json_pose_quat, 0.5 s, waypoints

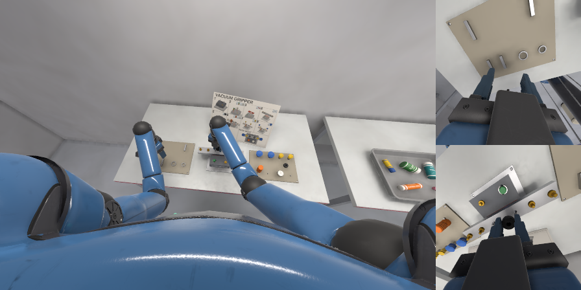R 520 50 147, 0 0 -100, 34 94 -1, 27. L 458 384 142, 0 0 -100, -50 -87 0, 59. Base. Head 6 59. Camera 98 8 894, 51 5 -86, 10 -99 0
{"right": {"position": [0.520, 0.050, 0.147], "rotation": [0.001, -0.172, -0.985, 0.003], "gripper": 0.027}, "left": {"position": [0.458, 0.384, 0.142], "rotation": [0.002, -0.966, 0.258, 0.000], "gripper": 0.059}, "base": [0.000, 0.000, 0.000], "head": [0.103, 1.033]}

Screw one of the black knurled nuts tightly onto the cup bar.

{"right": {"position": [0.524, 0.067, 0.141], "rotation": [0.002, -0.154, -0.988, 0.000], "gripper": 0.000}, "left": {"position": [0.458, 0.383, 0.143]}}
